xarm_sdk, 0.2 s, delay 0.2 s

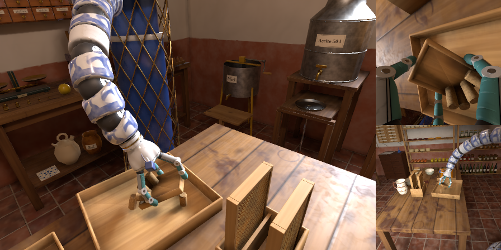R 809 211 99, 3 47 -88, -6 -88 -48, 106, tips 0 -56 147, 55 32 147, -54 32 147. Camera 1281 285 539, -88 -1 -48, 2 100 -5
arm.set_servo_cartesian([809.4, 211.1, 99.0, -151.6, 0.2, -4.1])
arm.set_gripper_position(636)
arm.move_thumb(0.0, -56.4, 147.3)
arm.move_index(55.4, 32.2, 146.8)
arm.move_middle(-54.3, 32.1, 146.8)

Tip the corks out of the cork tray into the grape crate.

arm.set_servo_cartesian([811.7, 225.0, 111.0, -131.6, 0.0, -3.7])
arm.set_gripper_position(545)
arm.move_thumb(0.0, -51.7, 147.3)
arm.move_index(25.1, 25.5, 145.0)
arm.move_middle(-23.7, 25.2, 144.8)
